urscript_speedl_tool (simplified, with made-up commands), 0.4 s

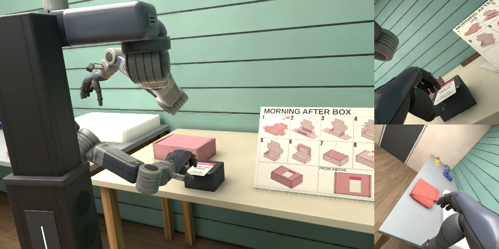R -423 210 1359, -22 97 15, -80 -26 54, 90, tips 15 -5 124, 20 100 125, 4 100 125, -13 100 122, -27 100 105. L -23 432 1032, 32 71 63, -32 70 -63, 30, tips 15 -24 124, 21 -69 125, 4 -70 125, -12 -70 122, -27 -72 109. Base. Camera 532, -2 25 97, 100 8 0

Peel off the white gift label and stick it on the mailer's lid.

right: speedl(in_tool([0.000, 0.000, 0.000, 0.00, 0.00, 0.00]), a=5)
right: rq_move(16)
right: set_thumb([0.000, 0.000, 0.000])
right: set_index([0.000, 0.000, 0.000])
right: set_middle([0.000, 0.000, 0.000])
right: set_ring([0.000, 0.000, 0.000])
right: set_little([0.000, 0.000, 0.000])
left: speedl(in_tool([-0.002, -0.020, 0.078, 0.00, 0.00, 0.00]), a=5)
left: rq_move(175)
left: set_thumb([0.000, 0.000, 0.000])
left: set_index([0.000, 0.000, 0.000])
left: set_middle([0.000, 0.000, 0.000])
left: set_ring([0.000, 0.000, 0.000])
left: set_little([0.000, 0.000, 0.000])
set_base([0.000, 0.000, 0.000])
